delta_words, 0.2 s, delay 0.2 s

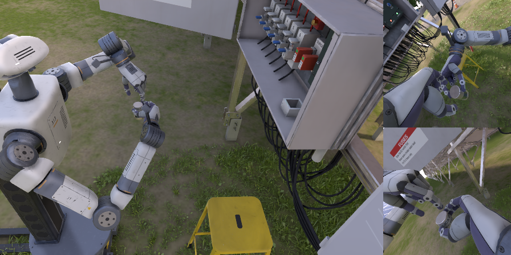R -168 714 890, -74 26 62, 64 0 77, 34, tips 15 22 124, 24 71 125, 6 71 125, -10 43 56, -22 42 50. L -181 659 899, 5 100 7, -84 0 54, 38, tips 15 -10 124, 15 -83 125, 6 -44 75, -10 -40 66, -21 -39 60. Base. Camera 1796, 5 67 74, 100 -8 0

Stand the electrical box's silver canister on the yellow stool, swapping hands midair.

R right 0 tipaway 0 close 15t501517496i499491498m500493498r500500500l500500500 L left 1 near 1 tipaway 0 close 1t500500500i500500500m500500500l500500500 B500500357
